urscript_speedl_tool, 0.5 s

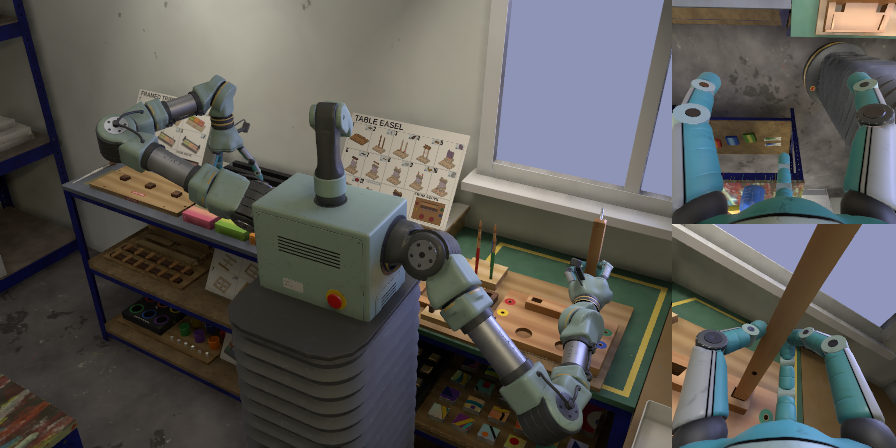R 605 915 1328, 44 -1 90, 90 4 -44, 16, tips 0 -30 146, 8 6 144, -2 7 145. L -313 781 1612, 0 100 0, 100 0 -4, 142, tips 0 82 147, 71 -41 147, -71 -41 147. Base. Camera 1131, -1 50 86, 100 3 0

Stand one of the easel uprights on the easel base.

speedl(in_tool([-0.010, -0.005, 0.000, 0.00, 0.00, 0.00]), a=5) # right
rq_move(253) # right
set_thumb([0.000, 0.000, 0.000]) # right
set_index([0.000, 0.000, 0.000]) # right
set_middle([0.000, 0.000, 0.000]) # right
speedl(in_tool([0.000, 0.000, 0.000, 0.00, 0.00, 0.00]), a=5) # left
rq_move(0) # left
set_thumb([0.000, 0.000, 0.000]) # left
set_index([0.000, 0.000, 0.000]) # left
set_middle([0.000, 0.000, 0.000]) # left
set_base([0.000, 0.000, 0.000])
